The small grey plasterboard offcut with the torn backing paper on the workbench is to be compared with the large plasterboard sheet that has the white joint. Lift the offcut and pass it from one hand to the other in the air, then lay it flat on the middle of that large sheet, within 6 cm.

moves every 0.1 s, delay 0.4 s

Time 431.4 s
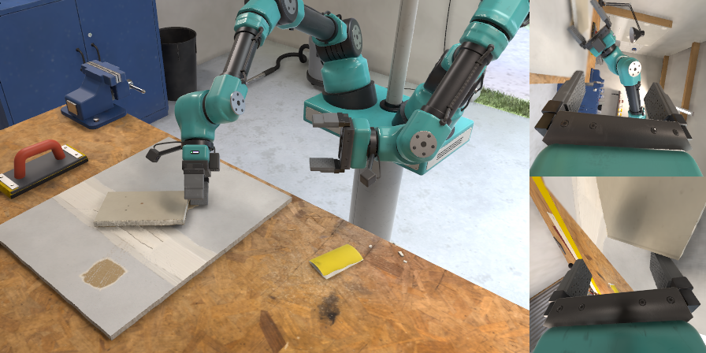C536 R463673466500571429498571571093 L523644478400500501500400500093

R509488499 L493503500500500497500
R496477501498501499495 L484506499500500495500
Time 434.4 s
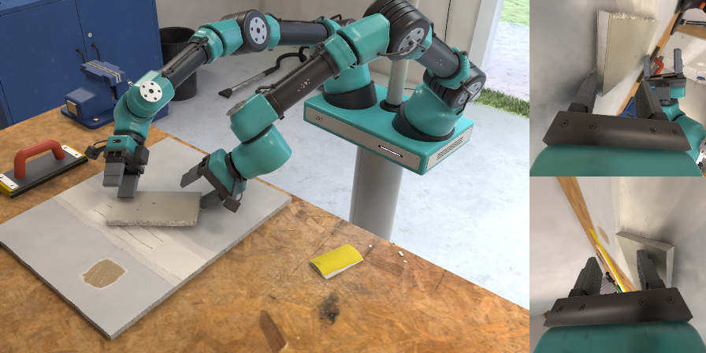C536 R420672472491553415521584550056 L459675477418557503443418502058

R483505500
R484505500
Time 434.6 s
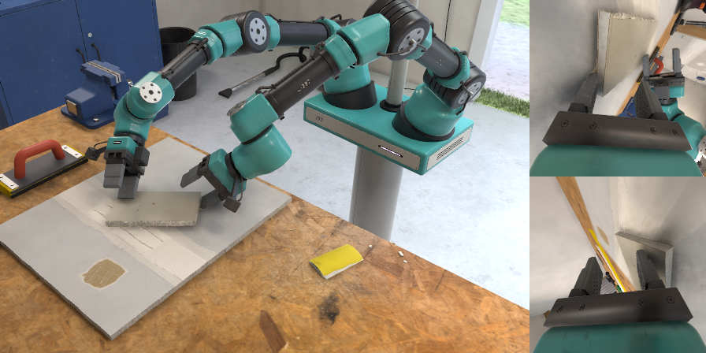C536 R420672472491552415521584550055 L459675477418557503443418502058

R488504500
R491504501
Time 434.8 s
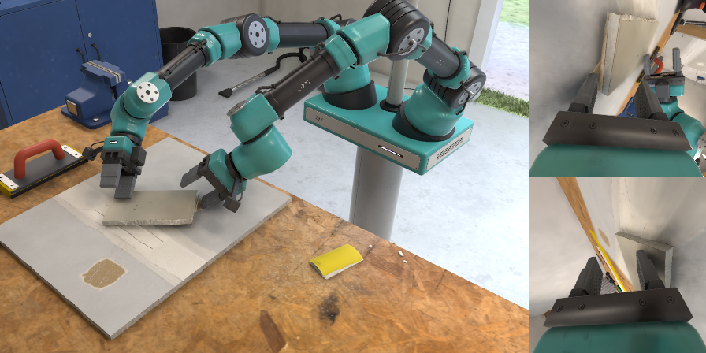C536 R417672473492552415521584550055 L459675477418557503443418502058

hold
hold
